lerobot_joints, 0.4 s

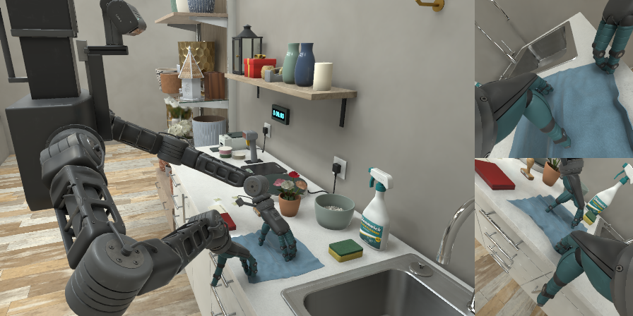R joints 26 76 -58 129 34 -52 50, 401 -264 934, -8 -2 -100, 96 26 -9, 96, tips 15 -12 123, 21 106 124, 4 107 125, -13 107 122. L joints 64 -7 -82 44 82 -44 -24, 582 -181 923, -4 -4 -100, -38 92 -2, 96, tips 15 13 123, 21 -106 124, 4 -108 125, -13 -107 122. Torso joints 457. Base. Camera 134 -1006 1571, 34 88 -33, 93 -36 0
{"right_j1.pos": 25.8, "right_j2.pos": 75.5, "right_j3.pos": -58.3, "right_j4.pos": 129.5, "right_j5.pos": 34.1, "right_j6.pos": -52.0, "right_j7.pos": 50.0, "right_grip.pos": 100, "right_thumb_x.pos": 15.5, "right_thumb_y.pos": -12.4, "right_thumb_z.pos": 122.7, "right_index_x.pos": 21.0, "right_index_y.pos": 105.5, "right_index_z.pos": 124.2, "right_middle_x.pos": 4.2, "right_middle_y.pos": 106.8, "right_middle_z.pos": 125.2, "right_ring_x.pos": -12.6, "right_ring_y.pos": 107.1, "right_ring_z.pos": 121.5, "left_j1.pos": 64.2, "left_j2.pos": -6.5, "left_j3.pos": -82.4, "left_j4.pos": 44.5, "left_j5.pos": 81.9, "left_j6.pos": -43.7, "left_j7.pos": -23.8, "left_grip.pos": 100, "left_thumb_x.pos": 15.4, "left_thumb_y.pos": 12.6, "left_thumb_z.pos": 122.8, "left_index_x.pos": 21.3, "left_index_y.pos": -106.1, "left_index_z.pos": 124.1, "left_middle_x.pos": 4.0, "left_middle_y.pos": -107.7, "left_middle_z.pos": 125.4, "left_ring_x.pos": -12.9, "left_ring_y.pos": -107.2, "left_ring_z.pos": 121.9, "t1.pos": 456.6, "forward.pos": 0.0, "left.pos": 0.0, "turn_left.pos": 0.0}

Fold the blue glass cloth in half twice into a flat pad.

{"right_j1.pos": 25.5, "right_j2.pos": 75.9, "right_j3.pos": -58.3, "right_j4.pos": 130.0, "right_j5.pos": 33.9, "right_j6.pos": -52.0, "right_j7.pos": 50.4, "right_grip.pos": 100, "right_thumb_x.pos": 15.6, "right_thumb_y.pos": -12.2, "right_thumb_z.pos": 122.7, "right_index_x.pos": 21.0, "right_index_y.pos": 105.6, "right_index_z.pos": 124.2, "right_middle_x.pos": 3.8, "right_middle_y.pos": 106.6, "right_middle_z.pos": 125.2, "right_ring_x.pos": -12.6, "right_ring_y.pos": 107.3, "right_ring_z.pos": 121.5, "left_j1.pos": 64.2, "left_j2.pos": -7.2, "left_j3.pos": -82.5, "left_j4.pos": 43.0, "left_j5.pos": 82.0, "left_j6.pos": -44.0, "left_j7.pos": -24.3, "left_grip.pos": 100, "left_thumb_x.pos": 15.0, "left_thumb_y.pos": 8.7, "left_thumb_z.pos": 122.7, "left_index_x.pos": 21.2, "left_index_y.pos": -106.2, "left_index_z.pos": 124.1, "left_middle_x.pos": 2.9, "left_middle_y.pos": -104.6, "left_middle_z.pos": 125.4, "left_ring_x.pos": -12.8, "left_ring_y.pos": -107.1, "left_ring_z.pos": 122.0, "t1.pos": 456.4, "forward.pos": 0.0, "left.pos": 0.2, "turn_left.pos": 0.0}
